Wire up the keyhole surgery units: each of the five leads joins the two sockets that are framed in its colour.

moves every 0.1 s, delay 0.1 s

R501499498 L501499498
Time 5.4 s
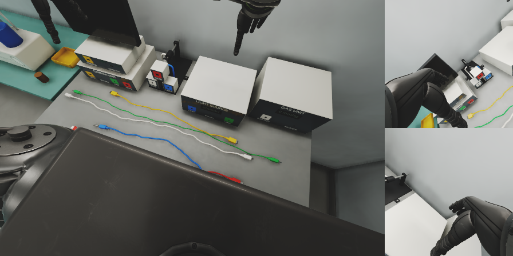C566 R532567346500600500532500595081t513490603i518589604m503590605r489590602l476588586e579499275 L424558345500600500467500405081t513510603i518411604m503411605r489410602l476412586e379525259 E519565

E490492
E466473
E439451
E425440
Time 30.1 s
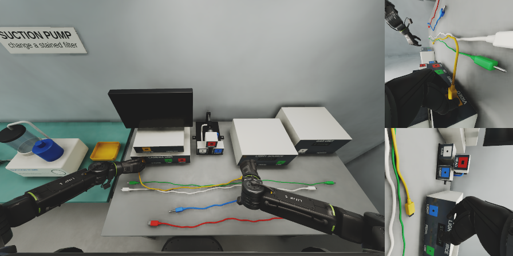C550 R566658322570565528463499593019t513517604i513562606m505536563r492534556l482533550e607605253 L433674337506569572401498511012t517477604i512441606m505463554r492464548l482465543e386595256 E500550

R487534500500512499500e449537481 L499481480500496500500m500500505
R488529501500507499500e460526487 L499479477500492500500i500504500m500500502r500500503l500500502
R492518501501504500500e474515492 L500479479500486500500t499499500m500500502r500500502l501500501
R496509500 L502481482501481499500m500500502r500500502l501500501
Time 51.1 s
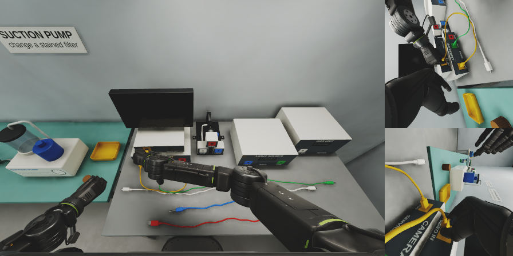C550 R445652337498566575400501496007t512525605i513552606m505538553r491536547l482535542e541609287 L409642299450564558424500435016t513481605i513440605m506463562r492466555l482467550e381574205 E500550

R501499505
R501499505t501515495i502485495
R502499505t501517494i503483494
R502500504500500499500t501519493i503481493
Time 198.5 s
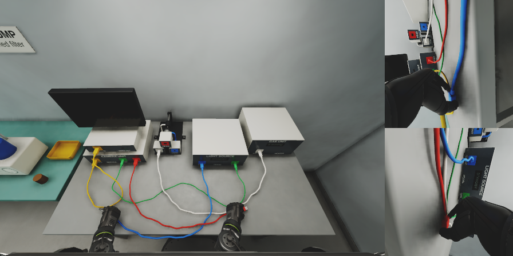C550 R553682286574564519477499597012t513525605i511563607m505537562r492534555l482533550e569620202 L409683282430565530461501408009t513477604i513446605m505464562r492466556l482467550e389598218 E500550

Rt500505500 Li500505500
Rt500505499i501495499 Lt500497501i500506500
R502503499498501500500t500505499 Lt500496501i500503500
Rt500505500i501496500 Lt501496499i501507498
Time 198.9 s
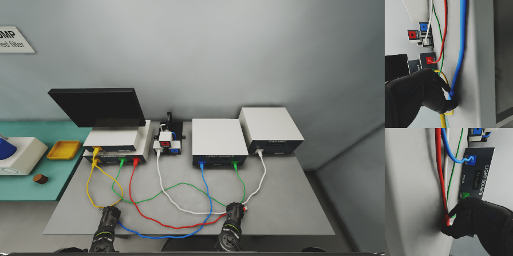C550 R553682285574564519477498597007t513531604i511564606m505537562r492534555l482533550e568620202 L409683282430565531461501408006t512475605i513449606m505464562r492466556l482467550e389598218 E500550

Rt500503500i501497499 Lt502488495i503515494m500500498r500500498l500500498
Rt500503500i501498500 Lt503481492i504522490m500500497
Rt500504500 Lt502479492i504522490r500500497l501500498
Rt500504500i501499500 Lt502479492i504522490m500500497l501500498
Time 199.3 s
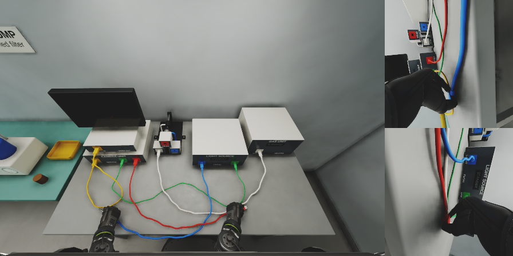C550 R553682285575564518477499597003t513535604i511565605m505537562r492534555l482533550e568620203 L409683282430565531461501408004t513473604i514450606m505463560r492466554l482467549e389598219 E500550

Rt500504500 Lr500500498
Rt501504498i502494499 L502496500t503479492m500500497r500500498l500500498
Rt502512495i503485498m500500498r500500498l501500499 L503488502t503481493i504520491r500500498l500500498
Rt503519490i504477495m500500497l501500498 L505476504499501501500t502483494i503518493m500500497r500500498
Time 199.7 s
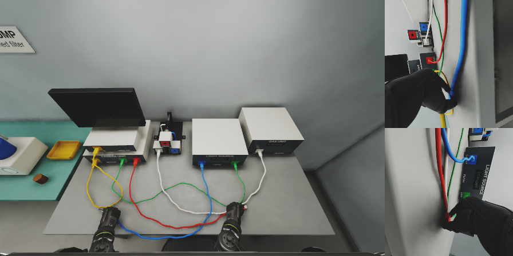C550 R553682285575564518477499597001t513538604i511565605m505537562r492534555l482533550e568620203 L409682282430565530461501408004t512473604i513451605m506463557r492466551l482467546e388598219 E500550

Rt502520490i504475494r500500497 L507463505499502501500t502490497i502512496r500500498l500500498
Rm500500497l501500498 L510452507499506501500t502491497i502510496m500500498r500500498
Rr500500498l500500498 L514443509499510501500t502489497i502512496m500500498r500499498l500499498
Rm500500497r500500498l500500498 L521443514498516501500t501487496i502514495m500499498
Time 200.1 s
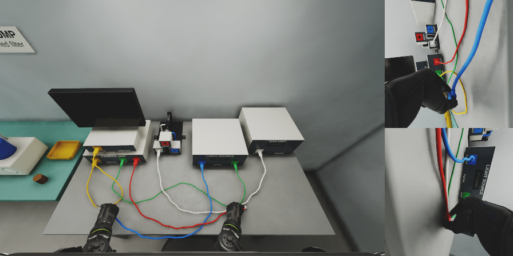C550 R553682285575564518477499597000t513540603i511565605m505537558r492534552l483533547e568620202 L411671284431565532457499410005t513474604i513450605m506463555r492466549l482467544e384593220 E500550

Rr500500498l500500498 L531448521498519502500t502484495i503516494
L540461527498522502500t502482494i503518493r499499499l500499499
Rm500500498r500500498l500501498 L546476532498523502500t502480493i503520492e500505517
L548487533498524502500t502478491i504522490
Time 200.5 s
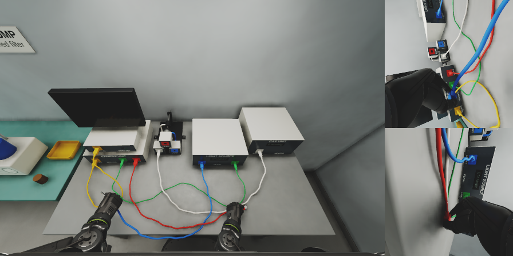C550 R553682285575564518477499597000t513540603i511565605m505537556r492533550l482533545e568620202 L421655291438565544440496420005t513474604i513451606m506462553r492465547l482465543e378583225 E500550

L548494533498524503500r500499499
Rm500501498r500501499l500501499 L548498533498525503500t504478492
L547499533498525502500
L547500533498525502500
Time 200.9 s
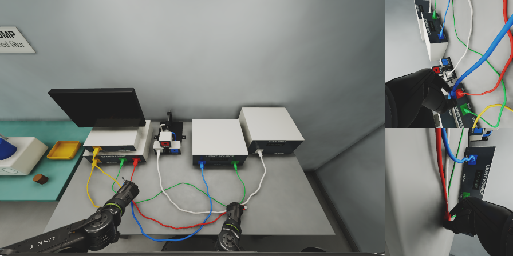C550 R553682285575564518477499597000t513540603i511565605m505538553r492534548l482534543e568620202 L436653302449564557421492439004t512473604i514451606m506462553r491464547l482465542e381590230 E500550

L547500533498525502500
Rr500501499 L548502534499524503500
L549505534499524503500
L549512535499524503500
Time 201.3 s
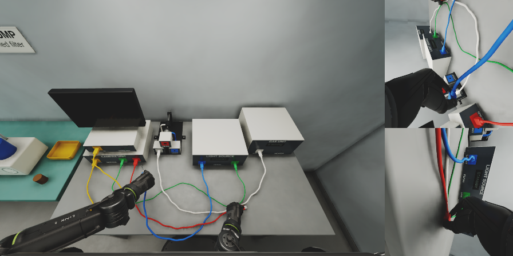C550 R553682285575564518477499597000t513540603i511565605m505538553r492535548l482535543e568620202 L452654313464564568408488462004t512474604i514451606m506462553r491464547l482465542e385597238 E500550

L549520535499524503500
L546528534499522502500
L541532532499519502500
L533533530500515502500
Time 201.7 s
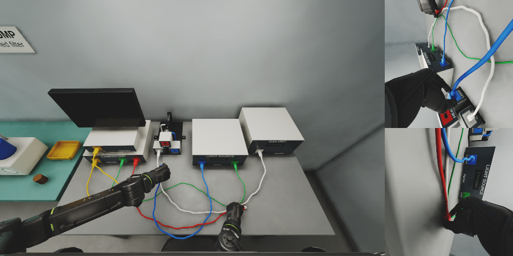C550 R553682285575564518477499597000t513540604i511564605m505538553r492535547l482535543e568620202 L467660324480563575402484487004t512473604i514451606m506462553r491464547l482465542e392604251 E500550

L524531528500511501500
L515526525500507501500
L508521522
L504514516t505478491i504521490
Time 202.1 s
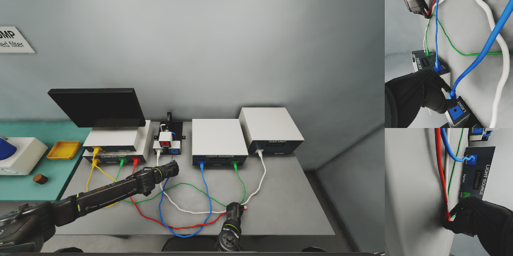C550 R553682285575564518477499597000t513540604i511564605m505538553r492535547l482535543e568620202 L475670333488563577402483499004t512474604i514451606m506462553r491464547l482465542e400608262 E500550

L501508510
hold
hold
hold
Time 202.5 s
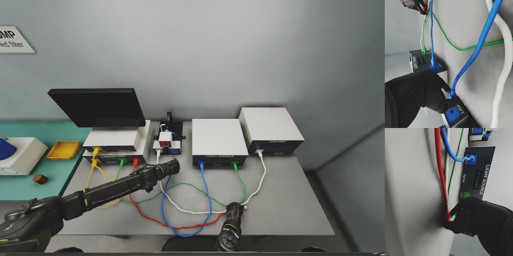C550 R553682285575564518477499597000t513540604i511564605m505538553r492535547l482535543e568620202 L475673337488563577402483500004t514473604i513451606m506462553r491464547l482465542e403608265 E500550

hold
L502500505497503502500
L503501510495506504500
L502500514495506505500
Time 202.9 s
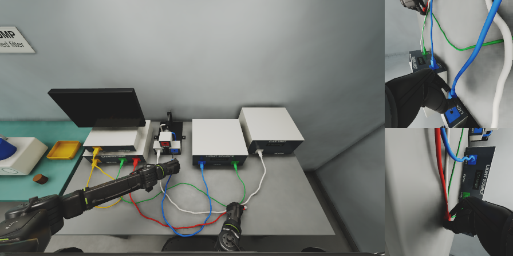C550 R553682285575564518477499597000t513540604i511565605m505538553r492535547l482535543e568620202 L475673337489564576402482501004t514473604i513451606m506462553r491464547l482465542e403608266 E500550

L501501513496505504500
L501500509
L501500504499501501500
Lt501478491
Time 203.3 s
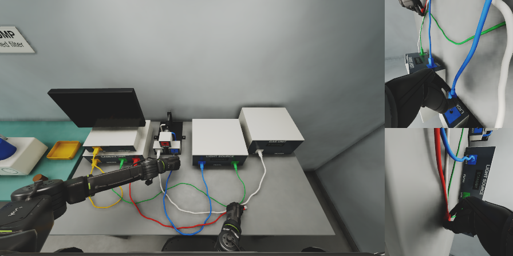C550 R553682285575564518477499597000t513540604i511564605m505538553r492535547l482535543e568620202 L476674341490567574403478507004t515473604i513451606m506462553r491464547l482465542e404603274 E500550

hold
hold
L500498500500500503500
L500498501500500505500
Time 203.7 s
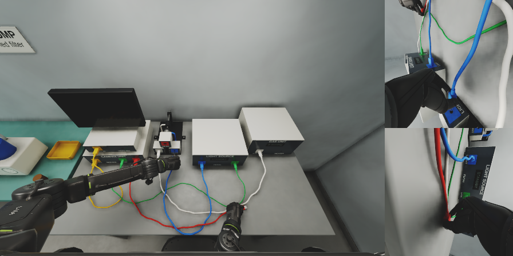C550 R553682285575564518477499597000t513540604i511564605m505538553r492535547l482535543e568620202 L476674341490567574403478507004t514473604i513451606m506462553r491464547l482465542e404603275 E500550

L500498502
L500499503
L500499504
L501499505
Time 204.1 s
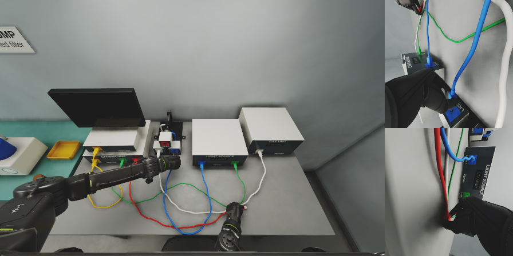C550 R553682285575564518477499597000t513540604i511564605m505538553r492535547l482535543e568620202 L475674342488566574404474507004t514473604i513451606m506462553r491464547l482465542e405602276 E500550

L501499505
L501500505
L500500504
L500500504
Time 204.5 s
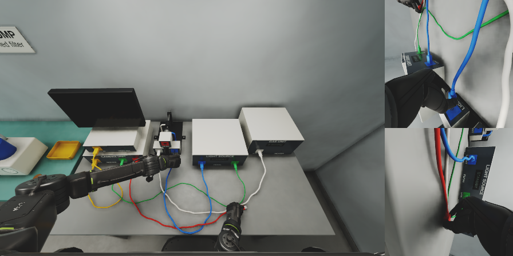C550 R553682285575564518477499597000t513540604i511564605m505538553r492535547l482535543e568620202 L475673344488566574404474507004t514473604i513451606m506462553r491464547l482465542e406602278 E500550

hold
L501499501
hold
hold
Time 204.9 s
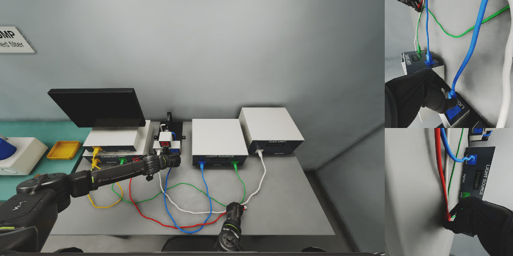C550 R553682285575564518477499597000t513540604i511564605m505538553r492535547l482535543e568620202 L475674345488566574404474507004t513473604i513451606m506462553r491464547l482465542e406601278 E500550

L501499504t502471486i506529484
L501499508t503469484i507531482
L501499511
L500499512
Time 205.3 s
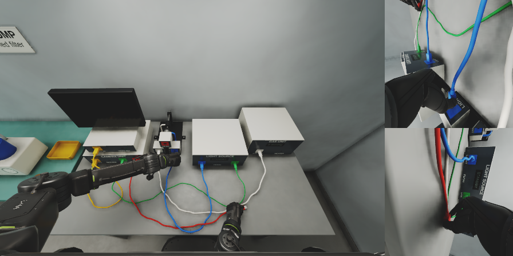C550 R553682285575564518477499597000t513540604i511564605m505538553r492535547l482535543e568620202 L475674346488567574404474507003t513472604i513451606m506462553r491464547l482465542e406601279 E500550

L499499514
L498499516
L497498515
L497498515
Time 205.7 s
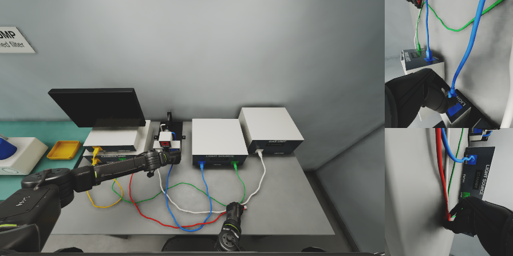C550 R553682286575564518477499597000t513540603i511565605m505538553r492535547l482535543e568620203 L475674349488567573404474508003t515471603i513450606m506462553r491464547l482465542e407600282 E500550

L496498515t500472486i507533481
L496498515t500472486
L496499515
L496499516
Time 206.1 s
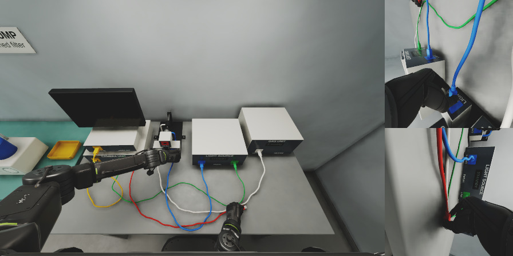C550 R552683286574564518477499597000t513540603i511565605m505538553r492535547l482535543e568620204 L475673351488567573404474508002t520470603i513448606m506462553r491464547l482465542e408599284 E500550

L496500516
L497500515
L497501514
hold
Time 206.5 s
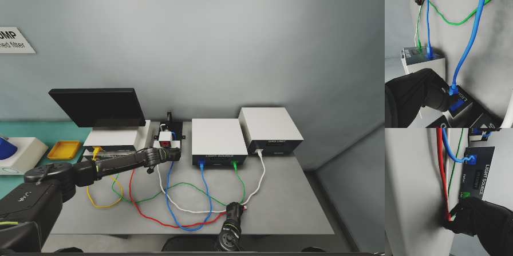C550 R552683286574564518477499597000t513540603i511565605m505538553r492535547l482535543e568620203 L475673353488567573404474508001t522469602i513448606m506462553r491464547l482465542e408598285 E500550

L498501509
hold
hold
R501500500 L498500503t496475488i507533482
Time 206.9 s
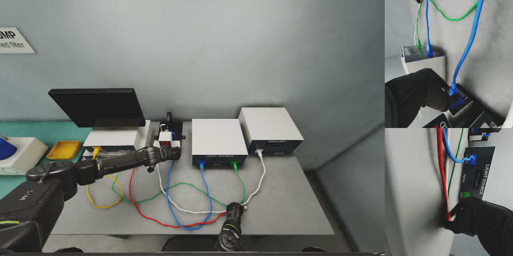C550 R552683285575564518477499597000t513540604i511564605m505538553r492535547l482535543e568620203 L475673354488567574404474508001t522469603i513448606m506462553r491464547l482465542e409598286 E500550

R501497500 L499500501t495478490i506531484
R501494498 L499500499t495479491i506529486
R502492496 L500500498t495480491i506528486
R502492493 L499499498t495480492i505527488
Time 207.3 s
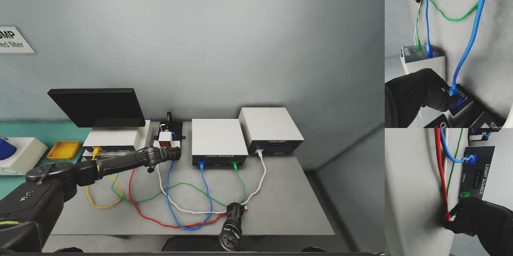C550 R553681285574564517477500597000t513539604i512564605m505538553r492535547l482535543e568620202 L475673353488567574404474508002t521470603i513449606m506462553r491464547l482465542e409598285 E500550

R502493490 L499499498t496485494i504520492
R502496489 L499499499t499495498i501507498
R502498489 L500500500t501500500i499500500
L500499499t500501500i497500499
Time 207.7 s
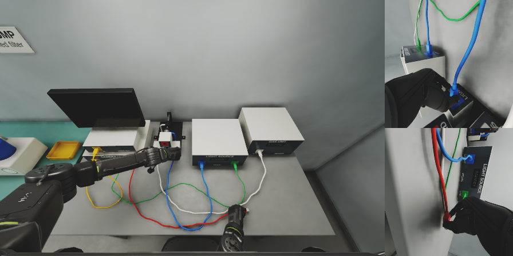C550 R553680282574564517477500597000t513539604i512564605m505538553r492535547l482535543e569618199 L475673353488566574404474507004t521471603i515447607m506462553r491464547l482465542e409598284 E500550

L500498498t500502500i499499499
Lt500502500i499499499
Lt499506500i499495499m500500501r500501501l500500501
Lt495509501i499492499m500501505l501502502
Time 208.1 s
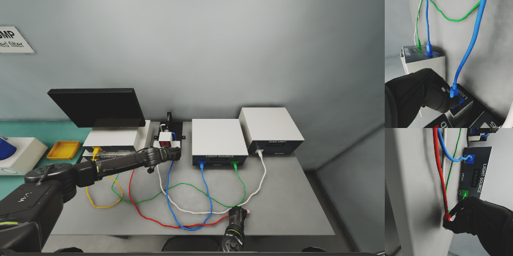C550 R554680280575564517477500597000t513539604i512564605m505538553r492535547l482535543e570617198 L475672352487566574404474507007t521473603i513445606m506462553r491464547l482465542e409598284 E500550

Lt494507501i500494500m500500505r500501505l500501503
Lt494504501i500498500m500500505r500501504l501502504
Lm500500505l500501505
Lt498501500r500500504
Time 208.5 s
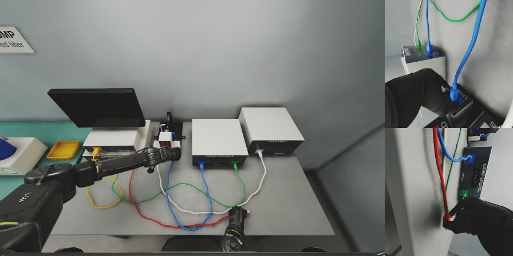C550 R554680280575564517477500597000t513539604i512564605m505538553r492535547l482535543e570617198 L475672352487566574404474507018t515481604i513439605m506463559r492466551l482467546e409598284 E500550

Lr500500504
R500499498 L500499498t499500500r500501502l501500501
Lt499500500r500500501
Lr500500501
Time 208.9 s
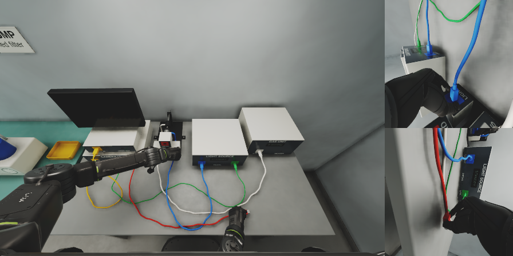C550 R554679280575564517477500597000t513539604i512564605m505538553r492535547l482535543e570617198 L475672352487566574404474507018t513482604i513439605m506463562r492466555l482468549e409598284 E500550

hold
R500500499
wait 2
R500503499 L502494492
R500506499 L503487485
R500508499 L504476474
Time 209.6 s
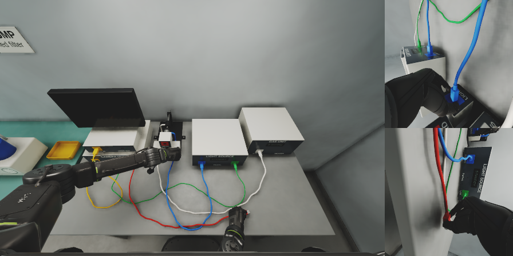C550 R554680280575564517477500597000t513539604i512564605m505538553r492535547l482535543e570617198 L475672351487566574404474507018t513482604i513439605m506463562r492466556l482468550e408598283 E500550

R500508499t501515493i503482496r500501500 L504467467e478492487
Rt500505498i501494499 L501459461500498499500
Rt500499500i500501500r500499500 L495455458500495498500
R500501501t500499500r500499500 L480460458500490497500
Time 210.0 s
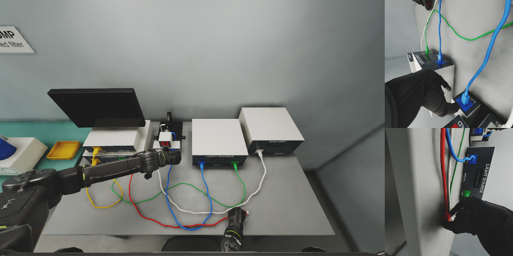C550 R554682280575564517477500597000t513539604i512565605m505538553r492536547l482535543e569618199 L476661341487567573404474506018t513482604i513439605m506463562r492466556l482468550e402597279 E500550

R499501502t500499500i500501500 L464468460501486496500
R499501503t500498500i500502500 L450478464502483494500
R498500503t500493500i500505500m500500501r500500501l500500501 L442485466503481493500
R498500504t500486500m500499505r500498502l501498502 L440489468503479493500
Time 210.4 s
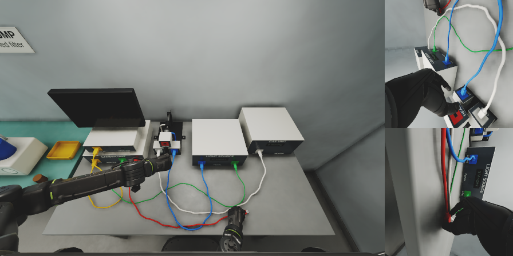C550 R553683281575564517477500597004t513536604i512567605m505538553r492535547l482535543e569618199 L464651328479567572403479491018t513482604i513439605m506463562r492466556l482468550e390593267 E500550

R499500504t500484500i501501500r500499505l500499504 L440490470503478493500
R499501504i501498500m500500505l500499503 L441491471504477493500
R500501504i501496500m500500505r500500503 L441491471505477494500
Ri501495500l500500501 L440491471505477494500
